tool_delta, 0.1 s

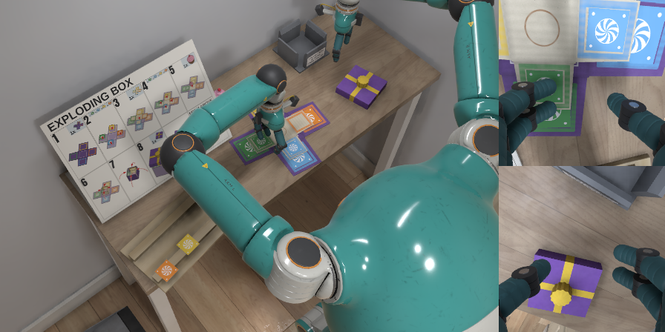R 255 1134 1093, 1 100 -1, 33 0 94, 57, tips 0 -38 145, 12 37 146, -12 37 146. L 54 1193 809, 2 100 -6, 51 -7 -86, 46, tips 0 32 145, 12 -31 147, -12 -31 147. Base. Camera 2021, 0 85 52, 100 0 0

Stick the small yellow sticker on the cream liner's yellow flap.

R500500500500500500501t500500500i500500500m500500500 L468514487501501495501t500499500i500500500m500501500 B500500500
